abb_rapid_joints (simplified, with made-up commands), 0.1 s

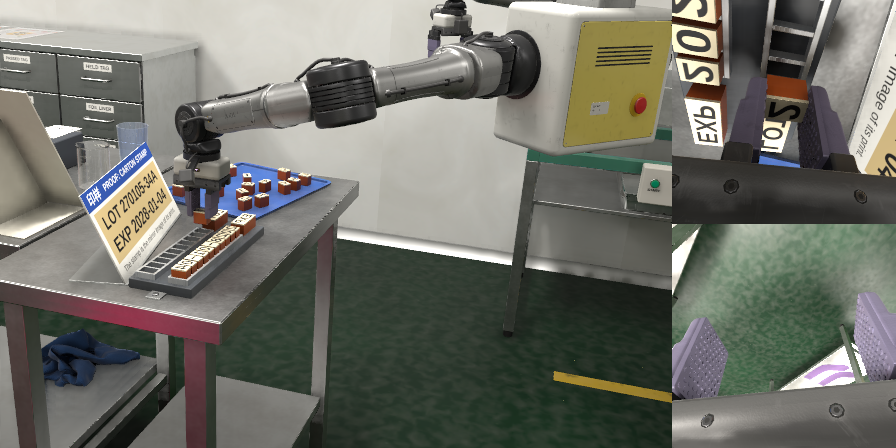R joints 101 27 -89 88 100 -97 62, 561 -108 301, 0 0 -100, 0 -100 0, 94. L joints 94 107 -111 89 89 -73 -65, 244 724 74, 0 0 -100, 74 67 0, 26. Torso joints 338. Base. Camera -1077 1242 572, 80 -50 -35, -51 -86 5
T_ROB_R: MoveAbsJ [101.5,27.1,-88.8,88.0,100.0,-96.7,61.6], v10, fine, tool0;
T_ROB_R: g_MoveTo 94.0;
T_ROB_L: MoveAbsJ [94.5,107.5,-111.3,89.4,89.0,-72.8,-65.4], v10, fine, tool0;
T_ROB_L: g_MoveTo 26.2;
Set_torso [337.9];
Set_base [0.0,0.0,0.0];

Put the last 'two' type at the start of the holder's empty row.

T_ROB_L: MoveAbsJ [93.9,106.5,-113.4,88.4,89.6,-70.2,-65.5], v100, fine, tool0;
T_ROB_L: g_MoveTo 22.8;
Set_base [0.0,-0.1,0.0];
